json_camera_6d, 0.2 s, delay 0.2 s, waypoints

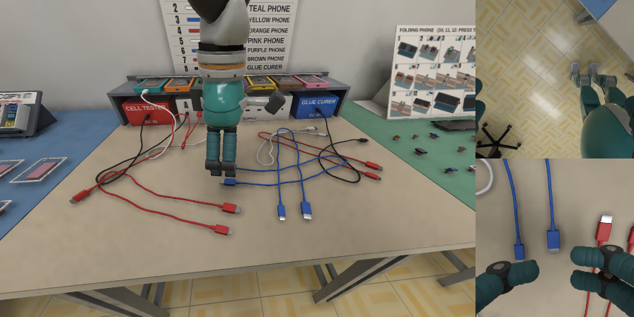R -19 7 298, 0 78 63, -9 63 -77, 25, tips 0 -22 129, 12 21 130, -12 20 130. L -401 -84 -271, 0 78 63, 70 -45 56, 126, tips 0 75 145, 12 -74 147, -12 -74 147. Base. Head -46 39. Camera 254, 0 -78 -63
{"right": {"position": [-0.019, 0.007, 0.298], "rotation": [0.996, 0.056, -0.070, -0.090, 0.629, -0.772], "gripper": 0.025, "thumb": [0.000, -0.022, 0.129], "index": [0.012, 0.021, 0.130], "middle": [-0.012, 0.020, 0.130]}, "left": {"position": [-0.401, -0.084, -0.271], "rotation": [-0.718, -0.439, 0.540, 0.696, -0.452, 0.558], "gripper": 0.126, "thumb": [0.000, 0.075, 0.145], "index": [0.012, -0.074, 0.147], "middle": [-0.012, -0.074, 0.147]}, "base": [0.000, 0.000, 0.000], "head": [-0.800, 0.682]}

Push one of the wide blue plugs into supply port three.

{"right": {"position": [-0.015, 0.018, 0.307], "rotation": [0.996, 0.055, -0.071, -0.090, 0.629, -0.772], "gripper": 0.025, "thumb": [0.000, -0.021, 0.129], "index": [0.012, 0.021, 0.130], "middle": [-0.012, 0.021, 0.130]}, "left": {"position": [-0.401, -0.085, -0.271], "rotation": [-0.718, -0.439, 0.540, 0.696, -0.453, 0.557], "gripper": 0.126, "thumb": [0.000, 0.075, 0.145], "index": [0.012, -0.074, 0.147], "middle": [-0.012, -0.074, 0.147]}, "base": [0.000, 0.000, 0.000], "head": [-0.798, 0.682]}
